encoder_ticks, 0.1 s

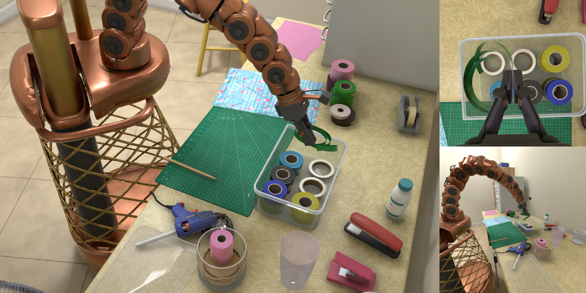R joints 35 11 27 22 -62 10 -163, 410 -547 912, 33 -35 -87, -73 -68 0, 2. Torso joints 589. Camera -154 -1321 1770, 27 67 -69, 93 -37 0
2445,2176,2357,2297,1337,2159,191,2,589

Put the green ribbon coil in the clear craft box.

2462,2188,2348,2302,1323,2143,218,0,589
